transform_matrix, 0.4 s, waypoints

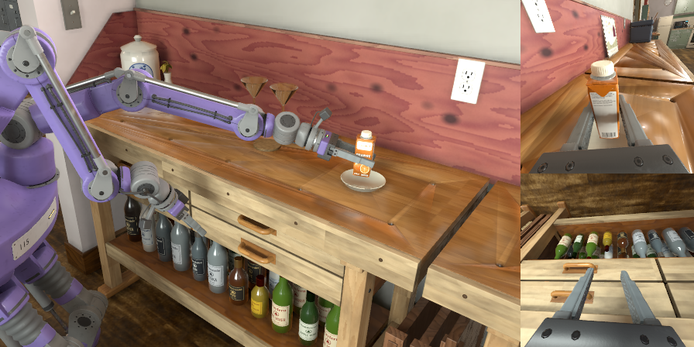R 441 72 753, 41 40 -82, -70 72 0, 50. L 908 121 955, 94 -21 -26, -21 -98 0, 38. Camera 673 -1010 1473, -4 89 -45, 100 5 1
right matrix: -0.589 -0.696 0.411 0.441 -0.569 0.718 0.400 0.072 -0.574 0.001 -0.819 0.753; gripper: 0.050
left matrix: 0.255 -0.213 0.943 0.908 -0.054 -0.977 -0.206 0.121 0.965 0.001 -0.261 0.955; gripper: 0.038

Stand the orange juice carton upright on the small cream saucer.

right matrix: -0.590 -0.696 0.409 0.440 -0.571 0.718 0.398 0.072 -0.571 0.001 -0.821 0.753
left matrix: 0.255 -0.210 0.944 0.909 -0.054 -0.978 -0.203 0.121 0.965 0.001 -0.261 0.929; gripper: 0.035
